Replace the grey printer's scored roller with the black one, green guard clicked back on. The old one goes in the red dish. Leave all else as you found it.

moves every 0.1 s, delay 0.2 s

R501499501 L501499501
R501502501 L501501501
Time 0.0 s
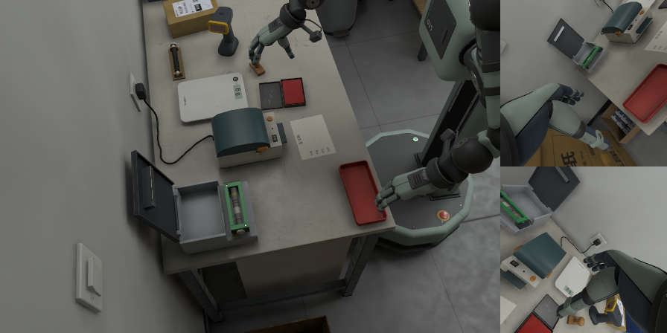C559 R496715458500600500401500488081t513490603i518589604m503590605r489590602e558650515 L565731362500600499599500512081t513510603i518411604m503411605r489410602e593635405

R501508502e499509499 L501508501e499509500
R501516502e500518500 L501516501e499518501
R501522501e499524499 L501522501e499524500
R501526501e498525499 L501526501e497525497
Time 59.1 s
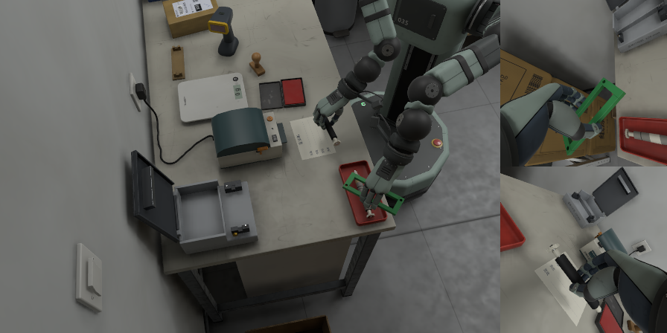C559 R533769439493600497406492467013t513525605i517551606m503550605r490549603e554678497 L549743368501600501564499577043t514488604i517432605m503433605r490433602e623684429

B522552452
Lt500479496m500506499r500503499 B524556447
B525559444
B527562441
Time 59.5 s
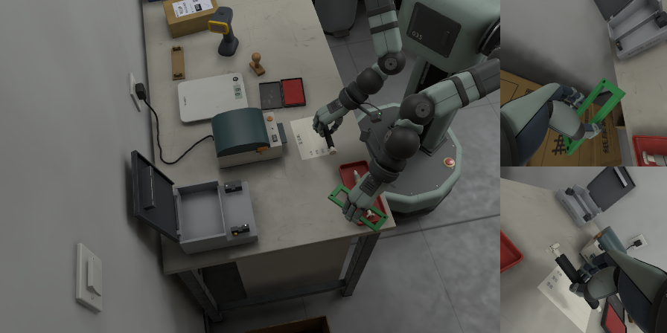C559 R532769432492600498402492480013t513525605i517551606m503550605r490549603e560678486 L538742360500600500573499568043t513488604i517432605m503433605r490433602e619684409

B528565439
B529567437
B529567437
B529566438
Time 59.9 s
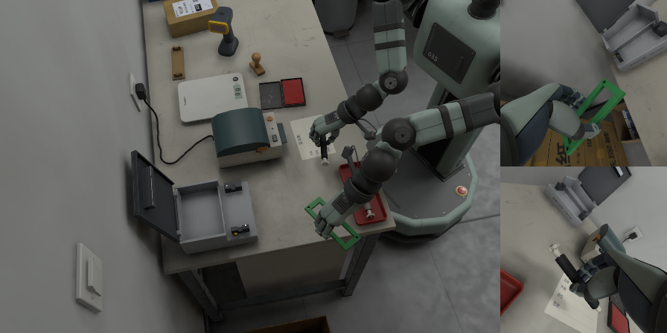C559 R528769423492600499400492497013t513525604i517551606m503550605r490549603e566678472 L522743351501600500584499554043t513488604i517432605m503433605r489433602e609684385

B529565439
B527563441
B526560443
B524557446
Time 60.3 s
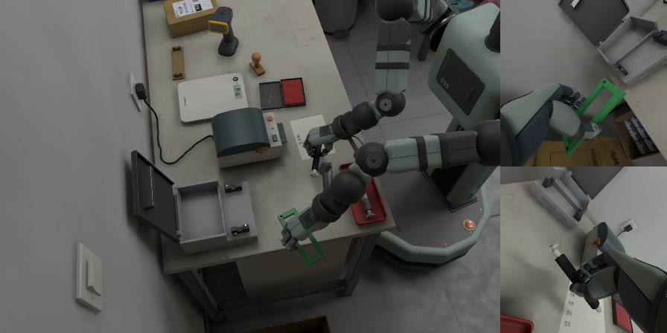C559 R523769414492600501401492515013t513525604i517551606m503550605r490549603e568678456 L503743344501600500592499538043t513488604i517432605m503433605r489433602e595684362

B522552451
B520547456
B517542461
Rt498514496m501497499r500496498 B515537466
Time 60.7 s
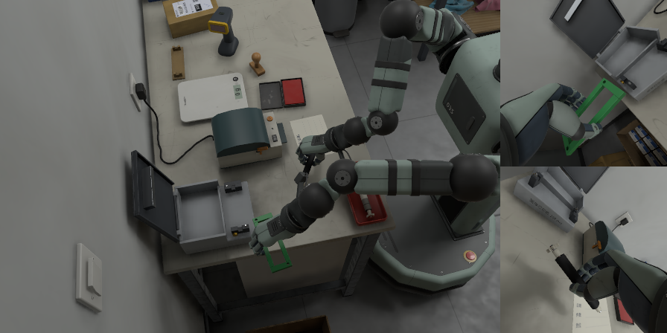C559 R517769408493600502405492531013t513525604i517551606m503550605r490549603e568678443 L486743342501600500597499523043t513488604i517432605m503433605r489433602e581684346

B512530472
B509523478
B505515485
Lt499479496 B503507493
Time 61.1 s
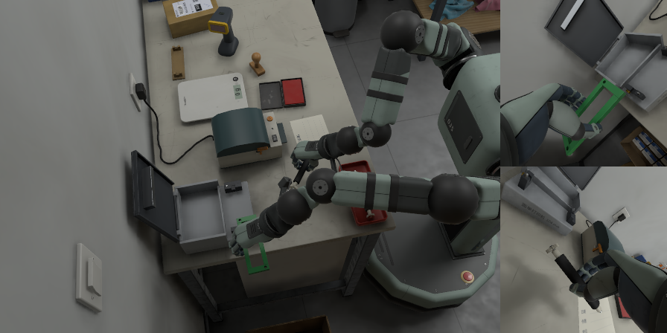C559 R514769405493600503408492538013t512524605i517550606m504550605r489548602e567677435 L478743342501600500599499515043t513488604i517432605m503433605r489433602e572684338

hold
hold
hold
hold
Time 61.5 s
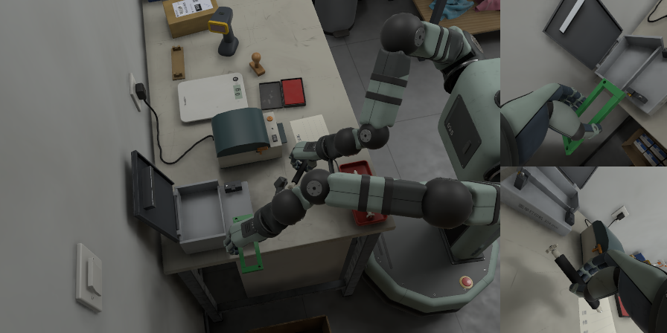C559 R513769406493600503408492539013t512524605i517550606m504550605r489548602e567677434 L477742343501600500599499514043t512488604i517433605m503433605r489433602e571684337

R500499499
R493496495500497501500 L501499501
R484493489500493502500
R473489481501489502500
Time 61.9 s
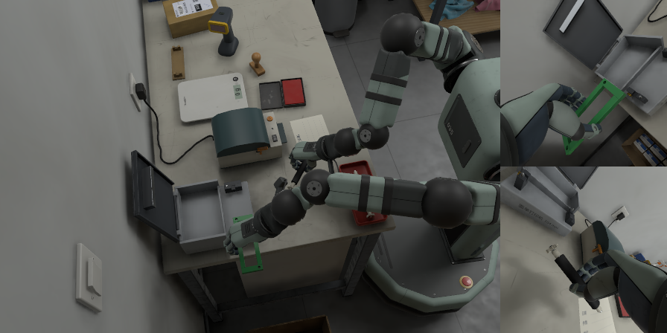C559 R512768404492600503408492538013t512524605i517550606m504550605r489548602e567678434 L477743342501600500599499514043t512488604i517433605m503433605r489433602e571684337

R465487476501485503500
R461488473501484504500
R460489472500483504500
R460492472500483504500
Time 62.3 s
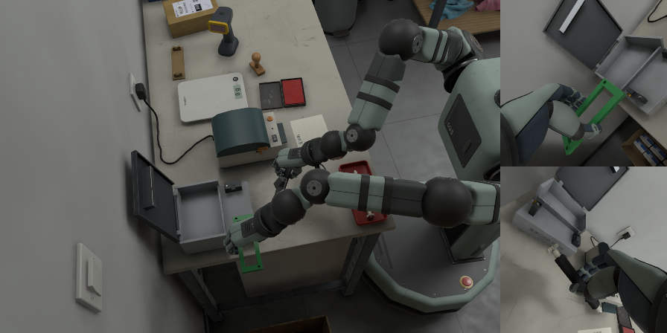C559 R495764393488599502402487516013t512524605i517550606m504550605r489548602e566681431 L477743342501600500599499514043t512488604i517433605m503433605r489433602e571684337

R459495472500483505500t498515495i500492497m500498499r501497499
R459500473500484504500
R461503474500484504500 Lt501478496i500511499
R469505479499487504500
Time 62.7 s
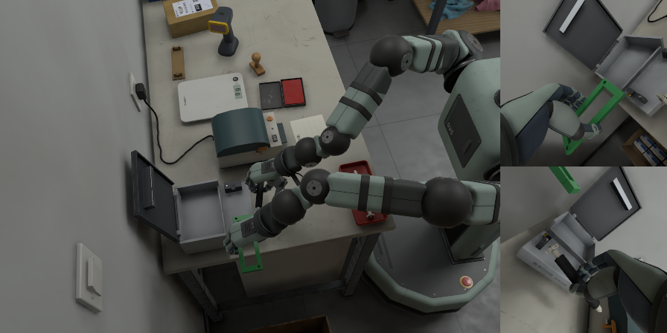C559 R479762383483599500402483495013t512524605i518550605m504550605r490549603e561691427 L477743342501600500599499514043t512488604i517433605m503433605r489433602e571684337

R478505485499490503500
R489503493
hold
R501499501
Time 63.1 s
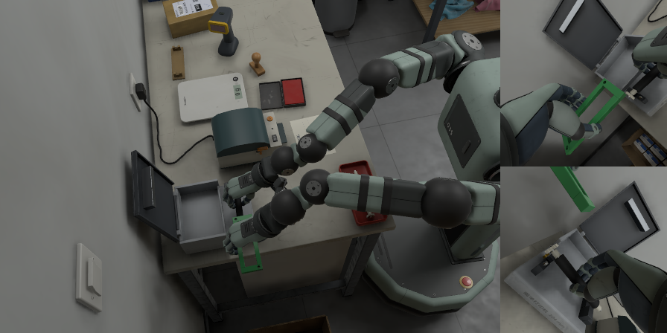C559 R469764376480598497404479480013t512524605i518550605m504550605r490549603e557702424 L477743342501600500599499514043t513488605i517432605m503432606r489433602e571684337

hold
hold
hold
hold
R502499502
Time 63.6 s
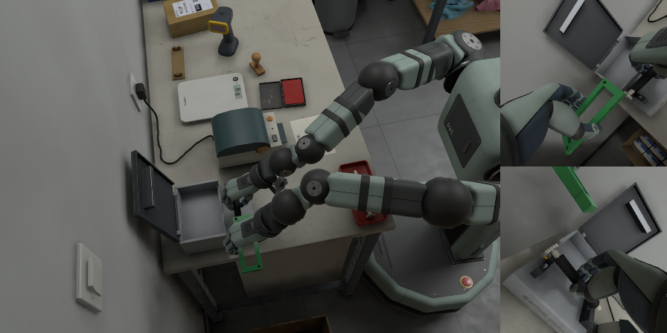C559 R469764375479598496404479481013t512524605i518550605m504550605r490549603e557703424 L477743342501600500599499514043t513488605i517432605m503432606r489433602e571684337

R502499503
R502499503
hold
R502498502t500514495r500496498
Lt502479496
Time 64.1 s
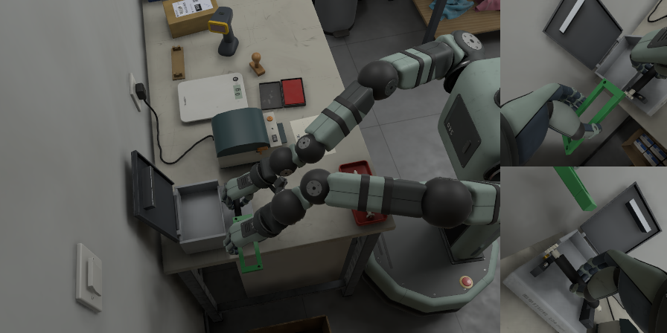C559 R469764376479598496404479481013t512524605i518550605m504550605r490549603e557702424 L477743342501600500599499514043t513488605i517432605m503432606r489433602e571684337

R501499502
R501501503502499500500
R501503503504498501500
R501504503504498501500
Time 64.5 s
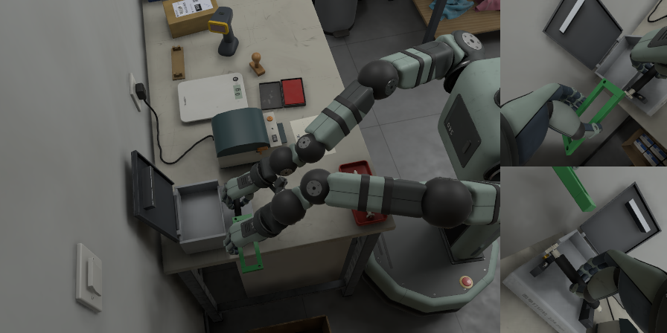C559 R469764376480598497404479480013t512524604i518550605m504550605r489548602e557702424 L477743342501600500599499514043t514488605i517432605m503432606r489433602e571684337

R501505502
R501505502500499500500
R502505502
R502505502
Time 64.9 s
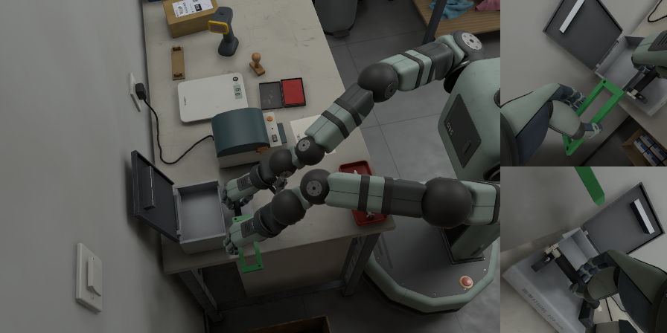C559 R468767377479598500405479477013t512524604i518550605m504550605r489548602e557704424 L477743342501600500599499514043t514488605i517432605m503432606r489433602e571684337

R502505501
R501505501
R502505501
R502504500
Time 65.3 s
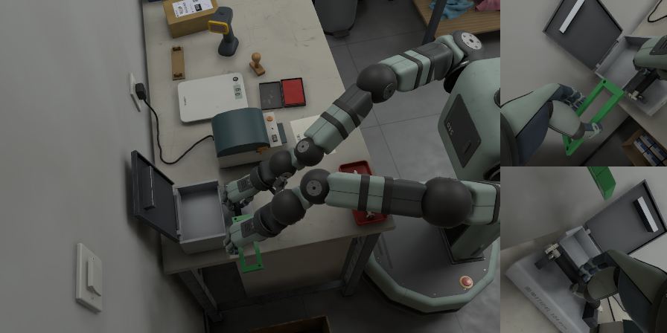C559 R468769377479598500405479477013t513525604i518550605m504550605r489549602e557705424 L477743342501600500599499514043t514488605i517432605m503432606r489433602e571684337

R503502499
R503502499 Lt500479496m501506499r500502500
hold
hold
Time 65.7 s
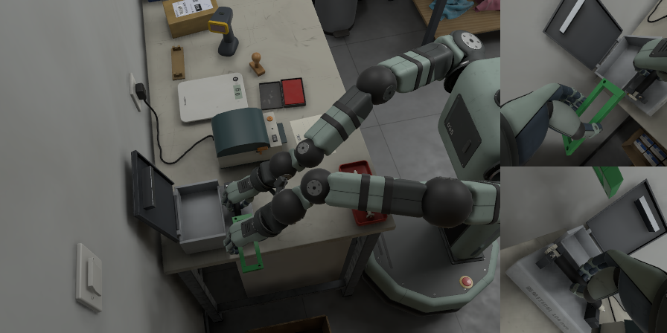C559 R468769377478598500405479477013t512525604i518550605m504550605r489549602e557706423 L477743343501600500599499514043t514488605i517432605m504432606r489433602e571684337

R503498499
R503494499
R503490500500500500500
R502488500500500500500
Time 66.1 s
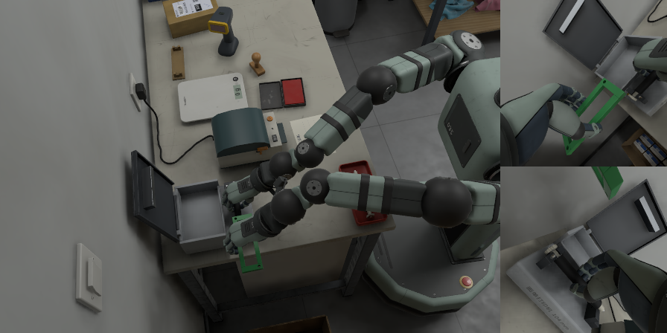C559 R468769376479598500405480477013t512525604i518551605m504550605r489549602e557705423 L477743343501600500599499514043t514488605i517432605m504432606r489433602e571684337

R502490500
hold
hold
hold
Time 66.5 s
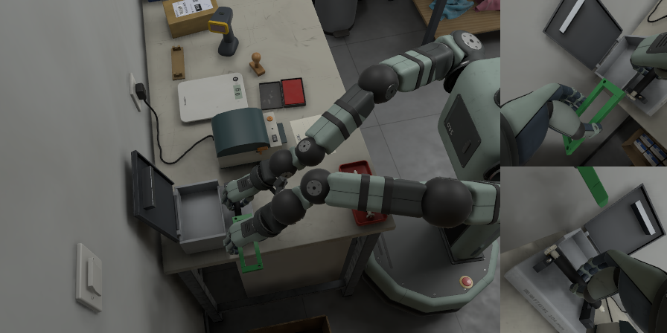C559 R469766376479598501405480477013t512525604i518550605m504550605r489549602e557704423 L477742342501600500599499514043t514488605i517432605m504432606r489433602e571684337

hold
hold
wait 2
R500500504499499500500
R500502505498498500500
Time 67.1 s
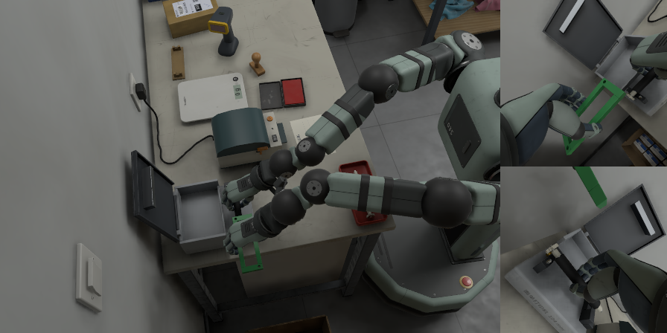C559 R469766376479598500405480477013t512525604i518550605m504550605r489549602e557704423 L477743342501600500599499514043t514488605i517432605m504432606r489433602e571684337

R500503505
R501504503
R501505502499500500500
R502505501
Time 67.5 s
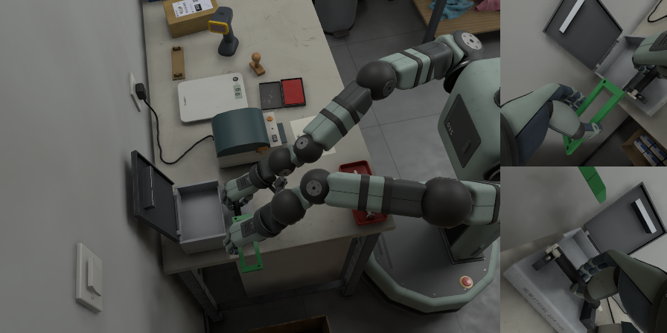C559 R468767377479598498405479476013t512525604i518550605m504550605r489549602e556704425 L477743343501600500599499514043t514488605i517432605m504432606r489433602e571684337

R502505502
R502505501
R502505500
R502503499
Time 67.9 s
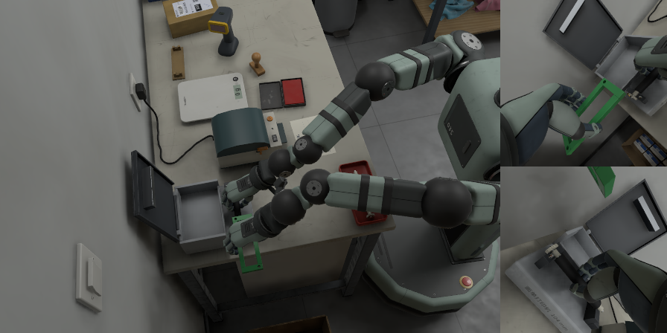C559 R468770377479598498405479476013t512525604i518551605m504550605r489549602e556705425 L477743342501600500599499514043t514488605i517432605m504432606r489433602e571684337

R503502499
hold
hold
Rt500509498i500494498m500498500r501497499
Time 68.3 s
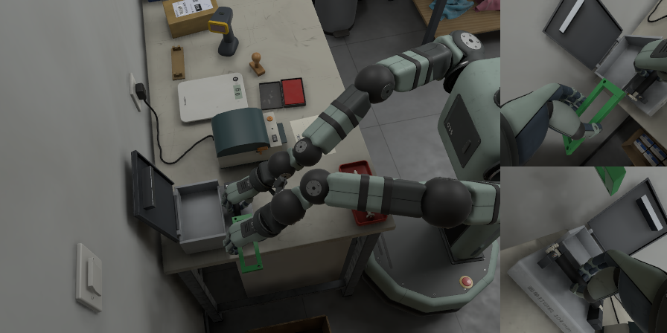C559 R468771376479598498405479476013t512525604i518551605m504551606r489549602e556706425 L477743343501600500599499514043t514488605i517432605m504432606r489433602e571684337

R502498501t500503500i500498500m500499500r500499500
Rt500499500i500501500m500501500r500501500
R502498500 Lt499479495
R502498501t500499499i500501499m500501499r500501500
R502498501m500501500r500501500
R502498501500500500500t500497500i500503500m500503500r500503500
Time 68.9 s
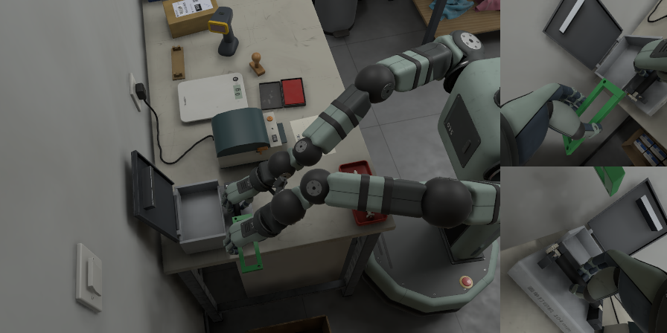C559 R468770376479598498405479476017t512523604i518553606m504552606r489551602e556706424 L477743342501600500599499514043t513487604i517432605m504432606r489432602e571684337

Rt500494501i500509500m500508500r500508500
Rt500495501i500507500r500509500
R501499502t500498501
hold
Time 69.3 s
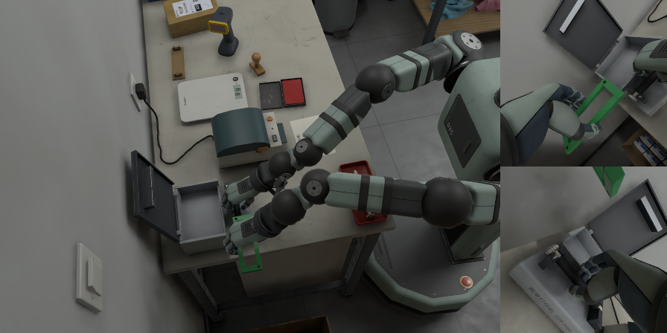C559 R468770376479598498405480476028t512519604i518560605m504559605r489558603e556706424 L477743342501600500599499514043t512487604i517432605m504432606r489432602e571684337

hold
R502489502t500498500i500502500m500503500r500503500 Lt502470491i500517497m500509498r500504500
R505479503t500494500i500506500m500506500r500506500 Lt503465489i500520496m500511498r500505500
R519474508t500491500i500509500m500509500r501509500e504470513 Lt503464487i499522495m500512497
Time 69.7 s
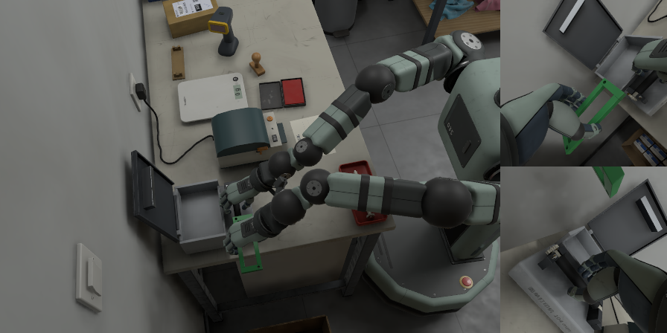C559 R468770376480598498405480476030t512518605i518561605m504560605r489561603e556705424 L477743342501600500599499514043t512487604i517432605m504432606r489432602e571684337

R536477512 L502500503
R547482515 L500504511r501506499
R551488516 L497509520
R552493517 L492517531
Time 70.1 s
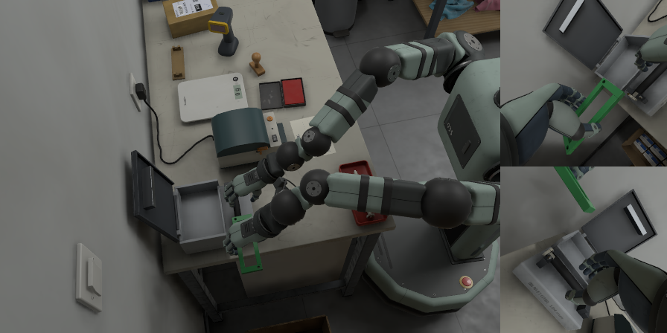C559 R481760380479598498405479476047t512510605i518569605m504569605r490570603e561688432 L477743344501600500599499514042t513486604i517432605m503432606r489432602e571684338

R550495516500500499500 L489522539500501500500
R542497514 L488526544
R531499511 L488525544500501500500
R517500506 L489525544500501500500
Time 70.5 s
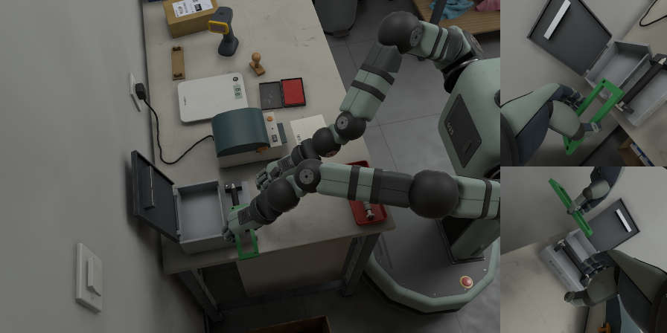C559 R501757386479598498405479476048t512509605i518570605m504570605r490570603e569674438 L472752359501600500599499513042t513486604i517432605m503432606r490433602e565690347

L489524541
L491520534
L494514525
L498506512
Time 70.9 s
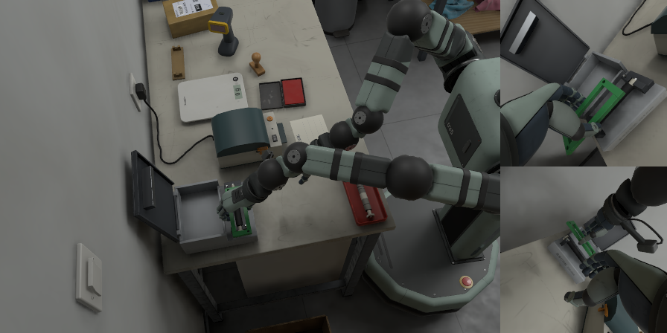C559 R505757387479598498405479476048t512509605i518570605m504570605r490570603e570672439 L468761375501600500599499512042t513486604i517432605m503432606r490433602e560702362

R502499500 L501502504
hold
hold
hold
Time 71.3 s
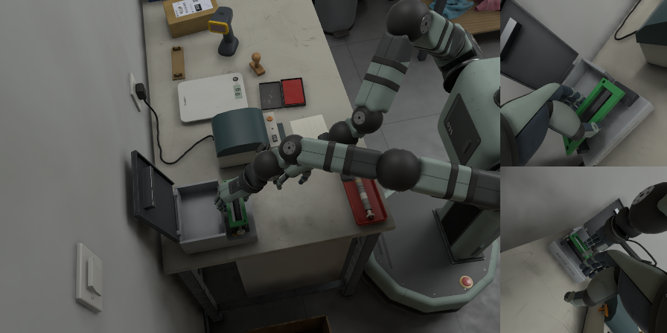C559 R505757387479598498405479476048t512509605i518570605m504570605r490570603e570672439 L467764380501600500599499512042t513487604i517432605m503432606r490433602e559705365

hold
hold
L503498499
R501500499 L503499499500501500500
hold
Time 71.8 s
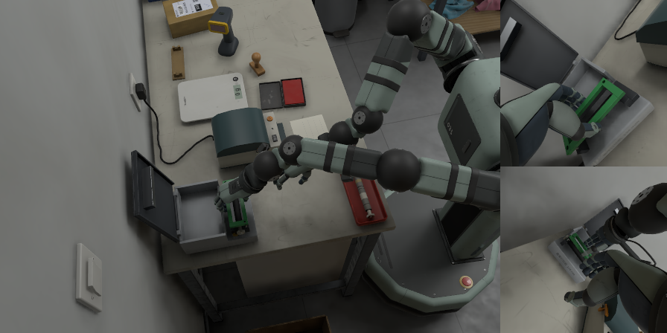C559 R505757387479598498405480476048t512509605i518570605m504570605r490570603e570672439 L467764379501600500599499512042t513487604i517432605m503432606r490433602e559705365

hold
hold
L503499500501500500500
L504500499
R501499500 L504501499501501501500
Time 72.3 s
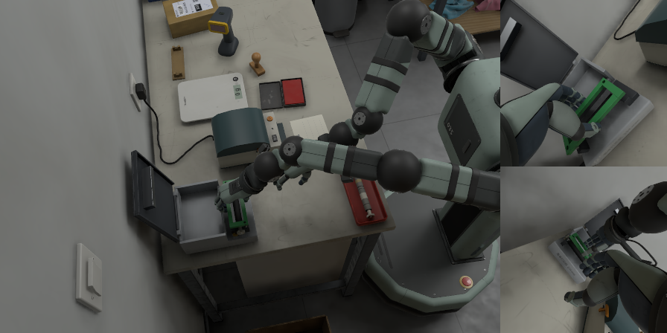C559 R505758387479598498405480476048t512509605i518570605m504570605r490570603e570673438 L467764379501600500599499511042t513486604i517432605m503432606r490433602e559704364

L503504499
L502504500500500500500
L502505500
L502504500
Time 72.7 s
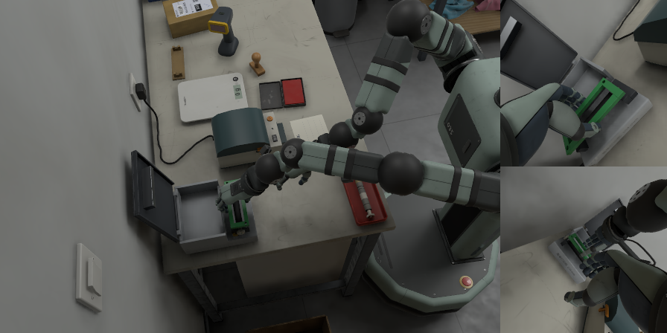C559 R505757387479598498405480476048t512509605i518570605m504570605r490570603e570673438 L468766379501600502599499510042t513487604i517432605m503432606r490433602e559703362

L502502500
hold
hold
L501500500
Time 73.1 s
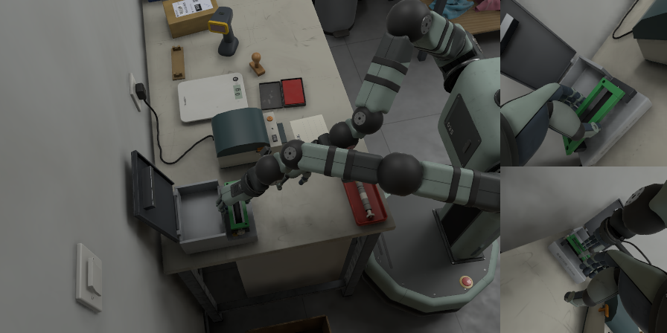C559 R505757387479598498405479476048t512509605i518570605m504570605r490570603e570673438 L468766379501600502599499511042t513487604i517432605m503432605r490433602e559704362

L501498500
hold
hold
L502500500
L502501500
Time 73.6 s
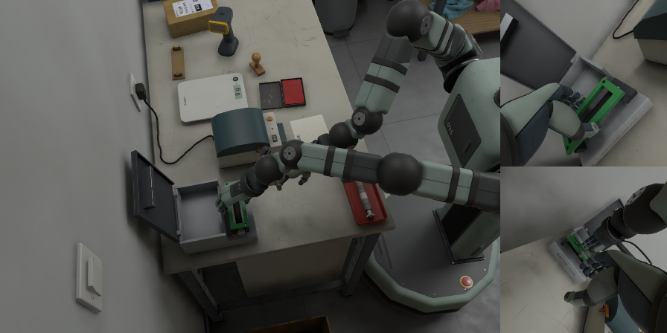C559 R505758387479598498405480476048t512509605i518570605m504570605r490570603e570673438 L467766379501600501599499511042t513487604i517432605m503432605r490433602e559704363

L502502500
L502502500
L502502501
hold
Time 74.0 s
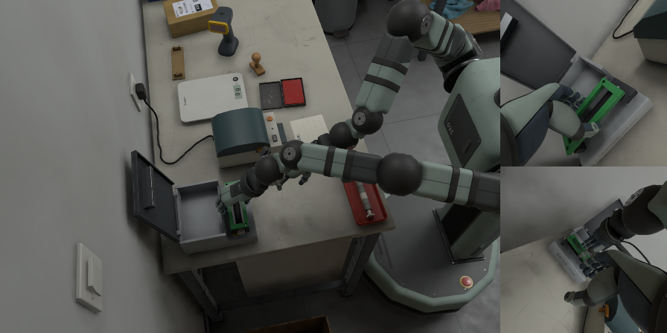C559 R505757387479598498405480476048t512509605i518570605m504570605r490570603e570673438 L467767379501600501599499511042t513486604i517432605m503432605r490433602e559704363

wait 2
Lt500481496i501511499m500506499r500503500
Lt500501500i500501500m500501500r500501500
Li500499500m500499500r500499500
hold
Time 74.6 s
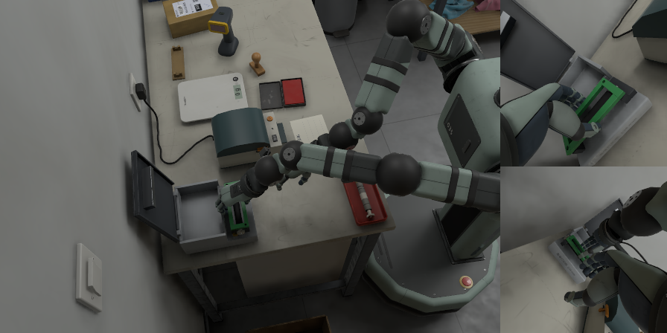C559 R505758387479598498405480476048t512509605i518570605m504570605r490570603e570673438 L467768379501600501599499511043t514487604i517432605m503432606r489433602e559705363

Lt500500499i500499500m500499500r500499500
L502498500500499500500m500499500r500499500
L502495500500498500500t500504500i500496500m500495500r500495500
L502492500499497501500t499510501i500492500m500493500r500492500
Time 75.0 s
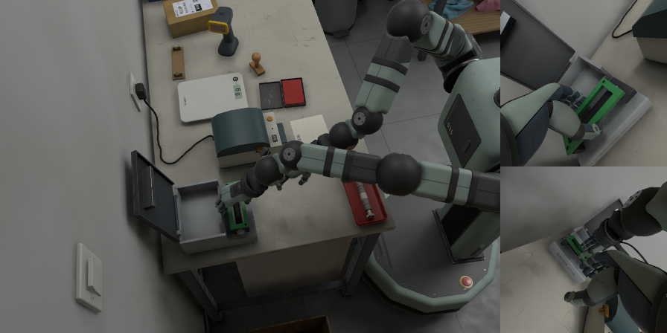C559 R505757387479598498405480476048t512509605i518570605m504570605r490570603e570673438 L467767379501600502599499511047t514489604i517429605m503430606r489431602e559705363

L502489500499497501500t499507501i500494500m500495500r500494500
L502490500499497501500t499503501i500498500m500499500r500498500
L502494500t500499500i501501500r500501500
Li501502500m500502500r500502500
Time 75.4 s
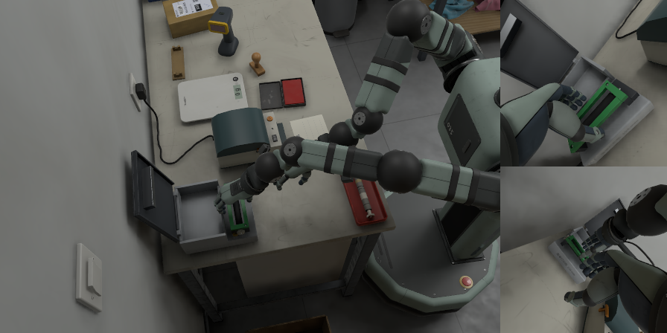C559 R505757387479598498405479476048t512509605i518570605m504570605r490570603e570673438 L467764379500600501599500515061t513497605i517423605m503424606r489424602e560703365

Li500503500
hold
Lt500499500i500501500m500502500r500501500
Lt500495500i500503500m500505500r500505500
L503499500t500492500i500507500m500508500r500508500
